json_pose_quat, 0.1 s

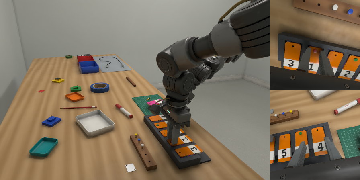R 544 89 68, 59 35 -73, 51 -86 0, 46. L 512 252 48, 0 0 -100, 50 -86 0, 22. Base. Camera 537 840 458, 17 -91 -38, -98 -19 2
{"right": {"position": [0.544, 0.089, 0.068], "rotation": [0.099, -0.897, -0.245, -0.353], "gripper": 0.046}, "left": {"position": [0.512, 0.252, 0.048], "rotation": [0.001, 0.965, 0.261, 0.001], "gripper": 0.022}, "base": [0.000, 0.000, 0.000]}

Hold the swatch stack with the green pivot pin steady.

{"right": {"position": [0.530, 0.117, 0.068]}, "left": {"position": [0.516, 0.245, 0.057], "rotation": [0.002, 0.966, 0.260, 0.000]}}
